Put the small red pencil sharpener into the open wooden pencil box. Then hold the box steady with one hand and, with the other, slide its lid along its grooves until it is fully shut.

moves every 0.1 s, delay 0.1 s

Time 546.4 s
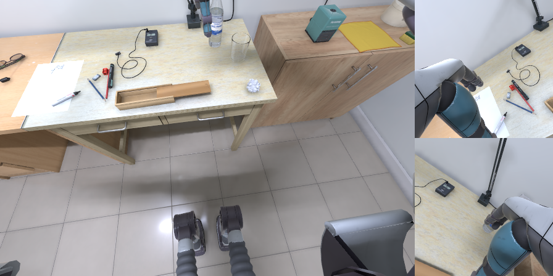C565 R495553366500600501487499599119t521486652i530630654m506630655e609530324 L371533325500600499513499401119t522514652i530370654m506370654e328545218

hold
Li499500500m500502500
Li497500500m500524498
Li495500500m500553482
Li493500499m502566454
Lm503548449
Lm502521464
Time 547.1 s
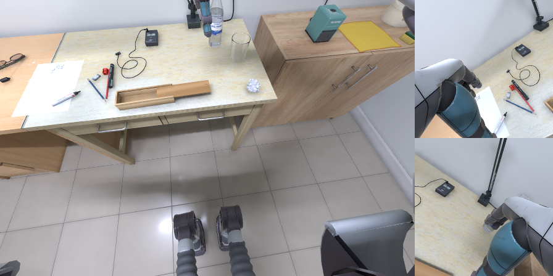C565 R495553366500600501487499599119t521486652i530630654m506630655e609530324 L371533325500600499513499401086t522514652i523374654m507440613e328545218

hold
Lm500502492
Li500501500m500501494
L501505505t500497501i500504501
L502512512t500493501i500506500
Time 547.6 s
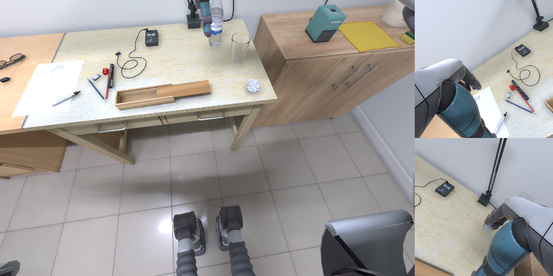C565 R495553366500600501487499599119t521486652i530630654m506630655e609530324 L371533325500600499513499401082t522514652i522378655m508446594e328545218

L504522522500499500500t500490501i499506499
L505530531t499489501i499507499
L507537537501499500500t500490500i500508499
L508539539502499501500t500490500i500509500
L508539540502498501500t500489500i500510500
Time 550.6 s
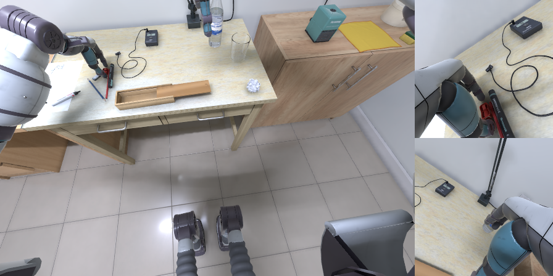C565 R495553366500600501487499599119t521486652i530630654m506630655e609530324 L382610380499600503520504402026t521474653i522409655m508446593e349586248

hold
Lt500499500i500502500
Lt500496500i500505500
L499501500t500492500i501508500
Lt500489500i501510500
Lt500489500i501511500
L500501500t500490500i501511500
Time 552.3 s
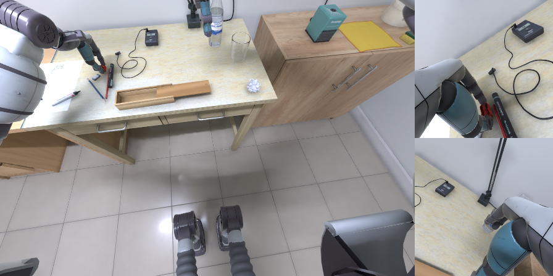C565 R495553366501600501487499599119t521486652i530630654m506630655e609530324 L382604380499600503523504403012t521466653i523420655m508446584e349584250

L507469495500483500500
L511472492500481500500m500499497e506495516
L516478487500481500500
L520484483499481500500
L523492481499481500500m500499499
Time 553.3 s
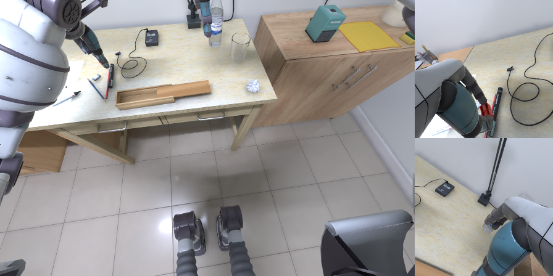C565 R495553366501600501487499599119t521486652i530630654m506630655e609530324 L400590365498600503577504436013t521466653i524420655m508444579e357585264

L516500488499489500500e476439510
L515500487499489499500e478435510
L514500487499489499500e486439512
L514500488499488499500e491442513
L515500488499488499500e497444515
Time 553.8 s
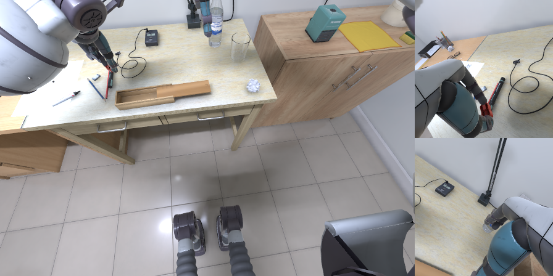C565 R495553366501600501487499599119t521486652i530630654m506630655e609530324 L407590359496600502587504451013t521466653i524420655m508444579e349561268

L516500487499487499500e501446516
L518499485499487499500t502489497e506447518
L520500484499485499500e510448520
L522500482499483499500e515449522
L524500481499481499500e519453523
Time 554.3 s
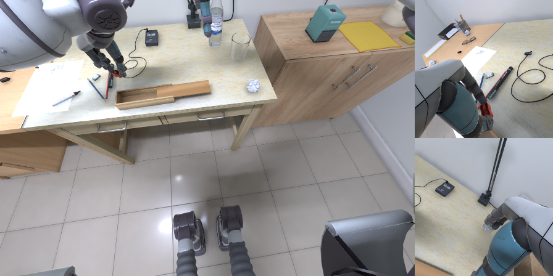C565 R495553366501600501487499599119t521486652i530630654m506630655e609530324 L416590350497600502597504477013t522466653i524420655m508444579e352528279

L525501480499481500500e523460524
L524505480498481500500e523472523
L523511481498481500500e524482523
L519517485498483499500e522487520
L514521491499487499500e517488515
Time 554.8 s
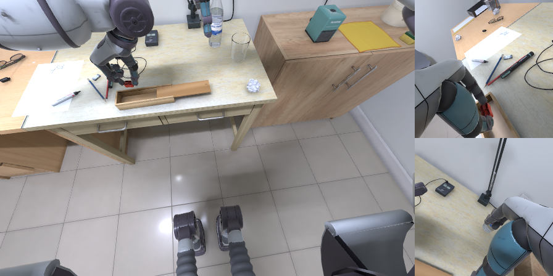C565 R495553366501600501487499599119t521486652i530630654m506630655e609530324 L426593341496600500600504508013t522466653i524420655m508444579e360516288

L508518495499492499500e512492510
L504509498
L501502500
L500501500500500500500
hold
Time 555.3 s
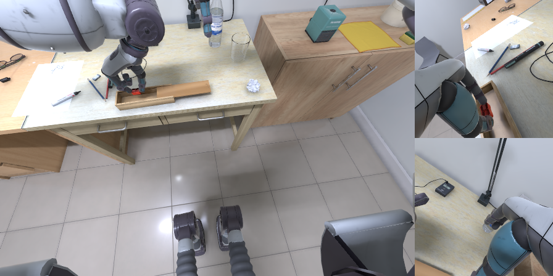C565 R495553366501600501487499599119t521486652i530630654m506630655e609530324 L429599339497600499598504517013t522466653i524420655m508444579e366513292

hold
L497507501e501493500
L495514501e504490502
L496520501e508487504
L499522501e509490506
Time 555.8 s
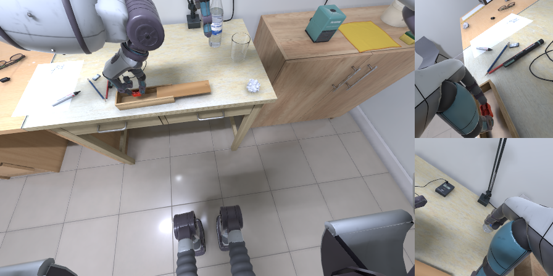C565 R495553366501600501487499599119t521486652i530630654m506630655e609530324 L428604340496600500598504518013t522466653i524420655m508444579e367510293

L500519501e508496506
L500513500e503500503
L500507499
hold
hold
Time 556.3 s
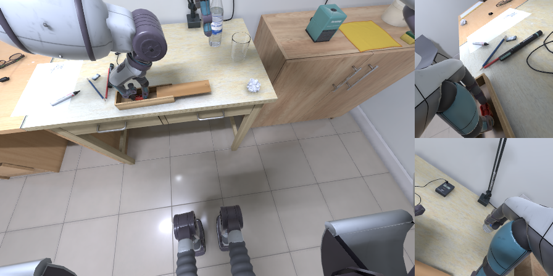C565 R495552366501600501487499599119t521486652i530630654m506630655e609530324 L428609340496600500598504518013t522466653i524420655m508444579e369508294

L500501500
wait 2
Rt522511503i501509497m500504500
Rt559547496i503525488m500520496
Rt573584475i505534479m500538488
Rt547607450i507539469m501548477
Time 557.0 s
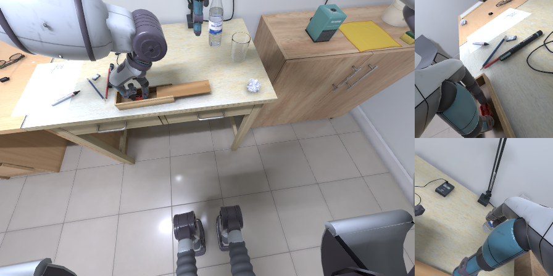C565 R495552366500600501487499599103t580528648i533652643m506651651e609530324 L428609340496600500598504517013t522466653i524420655m508444579e369508295

Rt496598444i505524479m501533481
Rt473562463m501516487
Rt481523487i500500499m500508491
Rt495501501i495486513m499496503
Rt496483512i488452532m498455524
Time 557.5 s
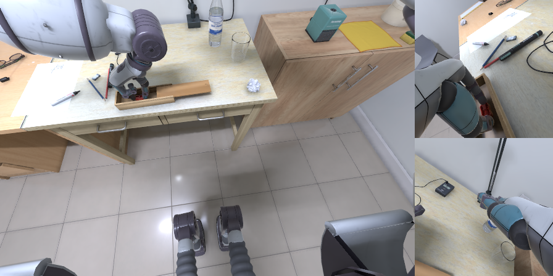C565 R495552366500600501487499599037t578624594i537674623m506687628e609530324 L428609340496600500598504517013t522466653i524420655m508444579e369508295

Rt485467515i489412533m500393512
Rt470453509i495402517m502384466
Rt461449494i499436502m503421444 Lt502490498i501510497
Rt471466490i500472496m502473458
Rt484482493
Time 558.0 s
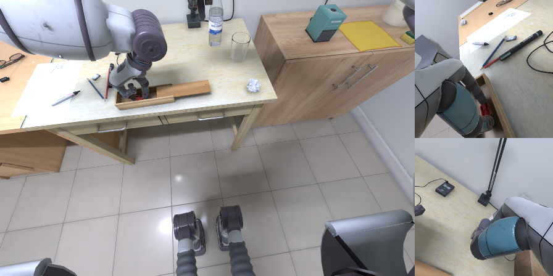C565 R495552366500600501487499599000t542563607i525563655m508556601e609530324 L428609340496600500598504517013t522466653i523420654m508444579e369508295

Rt491496494i501496499m501498492
R500501500500499500500t497498497i501493498m500499494 Lt501492498i501508498
R501505498500496500500t498498499m500500496 Lt500497500i500503500
R503510496500492500500t498498498i500497499 Lt500501500i500499500
R505513495500489500500i500497499
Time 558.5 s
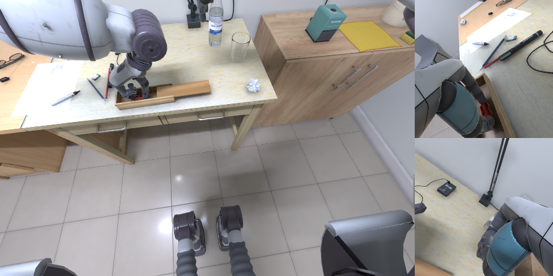C565 R495554365501600501481499598000t532554602i525562654m508554593e611531323 L428609340497600500598503518015t522467653i523419655m508444579e369508294

R505514495500487500500t499501498 Lt500501500i500499500
R505514495500487501500t499501498 Lt500501500
R505515494499487501500e517508488 L500499500t500504500i500498500
R506515495499488500500t499501499 L500490500t500509500i499492499m500501504
R505515494500487500500 L500480500500501500500t499512500i498488499m500501508
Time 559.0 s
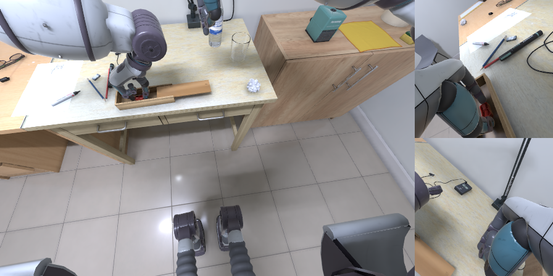C566 R498562362501600501460500591000t530554600i526560654m508554593e619536318 L428608340496600500598504517020t522471653i523415654m508445580e369508294

R505515494500487501500 L500476500500505500500t499511500i498487500m500502509
R505514494500487501500 L500478500500510500500t499511500i499489500m500500508
R505515495499488500500 L499485500499515500500t500511500i500490500m500500506
R504515495499488500500 L498490500499518500500t500511500i500489500m500499504
R504515496500488500500 L496494499500519500500t500511500i500489500e490491487
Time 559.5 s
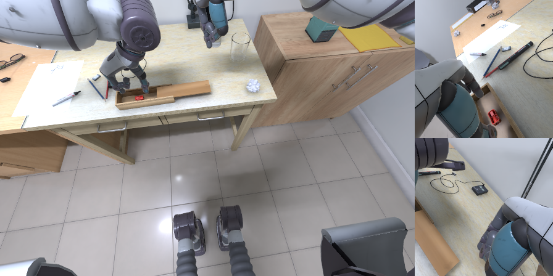C565 R500570360501600500440500580000t530554600i526560654m508554593e626541313 L427599340497600499600503498047t521489653i521396654m508446592e366503290

R505515495500487501500 L495494499500519500500i500492500e488492485
R505514495500487501500 L494495499500519499500e485494482
R504515496499488500500 L494498498500519499500e484496481
R503515497500488500500 L493499499500519499500
R503516496500487500500 L492500499500519500500
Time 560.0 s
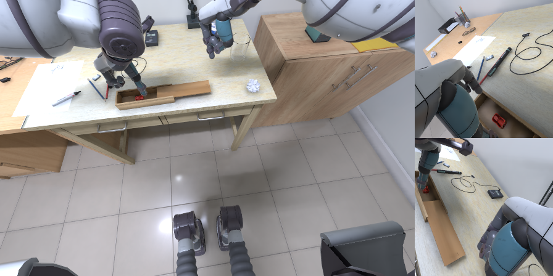C565 R502577357501600501424500565000t530554600i526560654m508554593e630545308 L425597339498600500594502465058t521496653i521388654m508445593e359500281

R504516496500487501500 L492500499500519500500e477509476
R503516497499487500500 L492499498500519500500e475517474
R502516497499488500500 L492500498500519499500e474516471
R501516498500488500500 L492501498500519499500e475518470
R502516498500487500500 L493500499501519499500e475519468
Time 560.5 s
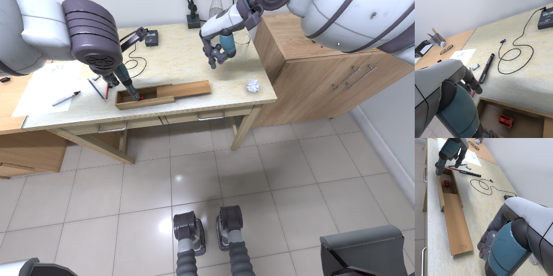C566 R504585356500600500412500548000t530554600i526560654m508554593e633548306 L421597339498600500578501438058t521496653i521388654m508445593e350505271

R502516498499487500500 L492500498501519500500
R502516498499489500500e502504498 L492501499500519500500
R501517499500492500500 L493502499500519499500
R501517499500495500500 L494504499500519499500
R500516499 L495506499500519499500
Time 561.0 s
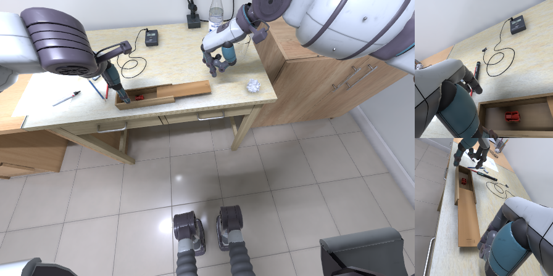C565 R504594355500600500405500530000t530554600i526560654m508554593e633551305 L417598338498600500550501413058t521496653i521388654m508445593e338512253

L496507499500519499500
R500503500 L498508499500519499500e487519474
L499510499500518499500
L499514500500515499500
L499519500500509499500
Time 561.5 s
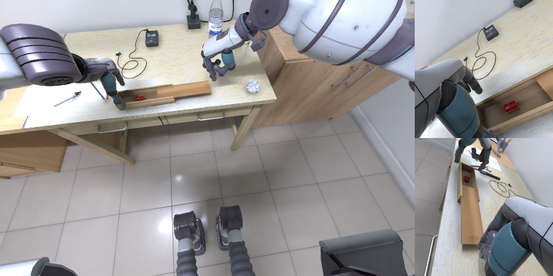C565 R504597355500600500405500530000t530554600i526560654m508554593e633553304 L416603338499600500520500402058t521496653i521388654m508445593e333520243

R501501501 L500522501
L500515500
L500507500
L500500500
hold
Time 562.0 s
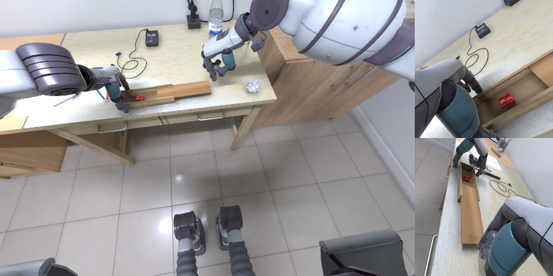C565 R504597355500600500405500530000t530554600i526560654m508554593e633553304 L416609338500600500517500402058t521496653i521388654m508445593e333522243

Lt500496500i500503500
R500502500 L500500499t500492500i500507500
R500504500 L500500498t500489500i500510500
R500505500 Lt500489500i500511500
R500506500 Lt500489500i500511500
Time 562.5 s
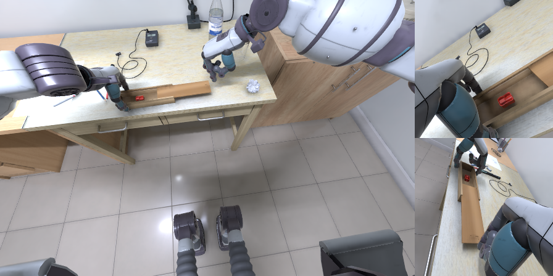C565 R505598355500600500405500530000t530554600i526560654m508554593e633553304 L416609338500600500517500402044t521486653i521398654m508445593e333522243

R500508500 Lt500501500i500501500
R500509500 Lt501493500i501509500m500500498
R500508500 Lt502483499i503518499m500501496
R500508500 Lt502476497i503524497
R500508500 Li503522497m500500496
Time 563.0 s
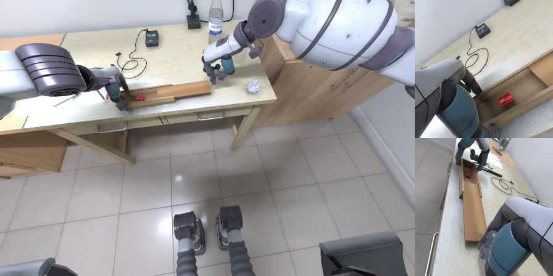C565 R505602355500600500405501530000t530554600i526560654m508554593e633555304 L416609338500600500518500402041t522485653i522401655m508446589e333522243

R500507500 Lt501474496i503524496m500500496
R500506500 Lm500500496
R500505500 Lm500500496
R500504500
R500503500 Lm500500496
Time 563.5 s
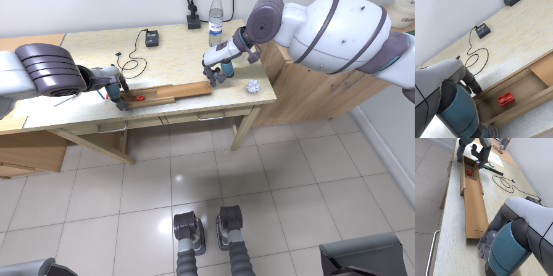C565 R505605355500600500405500530000t530554600i526560654m508554593e633557303 L416609338500600500517500402041t521484653i522401655m508446583e333522243

hold
Lm500499497
hold
hold
R495500499
R490500498
